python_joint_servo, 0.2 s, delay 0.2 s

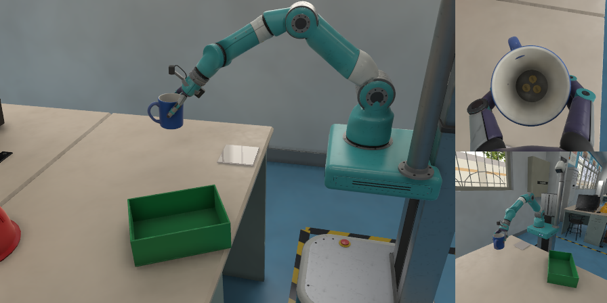R joints -4 42 80 20 21 52, 671 76 900, 66 18 -73, 27 -96 1, 69, tips 0 -42 122, 10 41 123, -10 42 123. Torso joints 461. Camera 169 1207 1429, 24 -84 -49, -97 -26 -3
arm.servo_j([-0.075, 0.725, 1.388, 0.350, 0.366, 0.902])
arm.gripper.move(0.069)
arm.move_thumb(0.000, -0.042, 0.122)
arm.move_index(0.010, 0.041, 0.123)
arm.move_middle(-0.010, 0.042, 0.123)
torso.move(0.461)

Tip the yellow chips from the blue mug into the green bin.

arm.servo_j([-0.209, 0.624, 1.540, 0.786, 0.340, 0.422])
arm.gripper.move(0.054)
arm.move_thumb(0.000, -0.009, 0.115)
arm.move_index(0.010, 0.014, 0.119)
arm.move_middle(-0.010, 0.014, 0.119)
